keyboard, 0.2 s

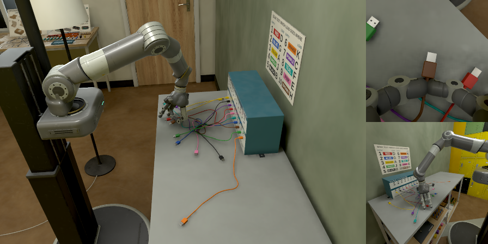R -84 868 1314, -18 98 -13, -66 -2 75, 0, tips 0 -10 158, 30 102 174, 0 8 160, -30 99 175. Base. Camera 893, -3 55 83, 100 5 0

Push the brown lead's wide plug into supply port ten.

> f8 ring 0 -3 1
